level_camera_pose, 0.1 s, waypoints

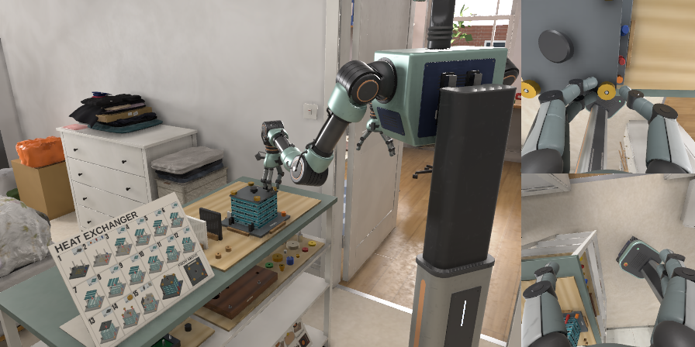R 492 533 1763, 1 100 -1, 79 -1 -61, 126, tips 0 -80 143, 12 78 144, -12 79 144. L 34 604 1534, -1 100 0, 61 0 80, 31, tips 0 25 145, 12 -23 146, -12 -23 146. Base. Camera 759, -1 33 94, 100 3 0
R623633691501600499579499439126t500500500i500500500m500500500 L509651634499600500561500580031t500500500i500500500m500500500 B500500500

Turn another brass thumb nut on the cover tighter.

R623633691500600501579500438126t500501500 L509652633500600500561500579023t500493499i500504499m500504499 B501500500
